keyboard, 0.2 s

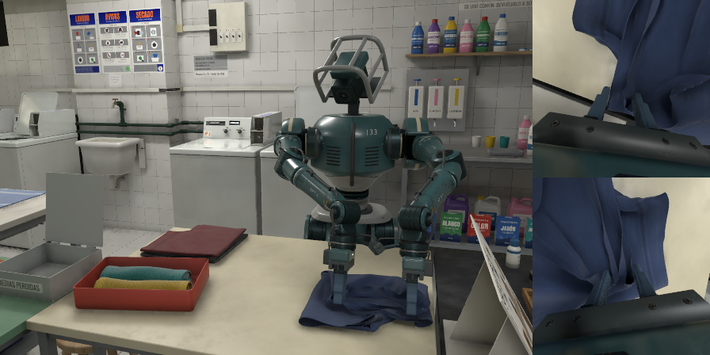R 172 539 1059, -9 96 -25, -31 -26 -91, 40. L 332 541 1006, -7 97 -25, 28 26 92, 40. Base. Camera 1397, 0 22 98, 100 2 0

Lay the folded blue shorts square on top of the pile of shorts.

R> a3 r1 s7 k1 j1 L> a2 r1 s7 k2 j1
